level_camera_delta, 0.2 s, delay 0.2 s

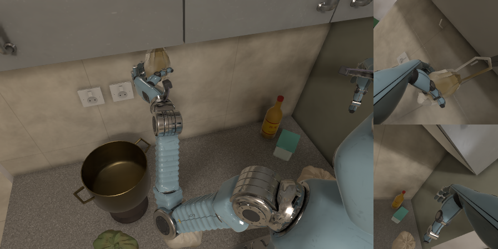R 465 453 533, 0 100 0, 48 0 88, 108, tips 16 23 126, 25 155 127, 7 155 127, -11 156 122, -28 156 103. L -93 486 691, 51 -1 86, 85 -11 -51, 69, tips 17 -45 128, 25 -130 128, 6 -131 128, -11 -135 123, -28 -132 107. Camera 1064, 0 74 67, 100 0 0

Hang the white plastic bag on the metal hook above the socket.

L485495533500500500485t500495501i500507500m500504500r500500500l500501500
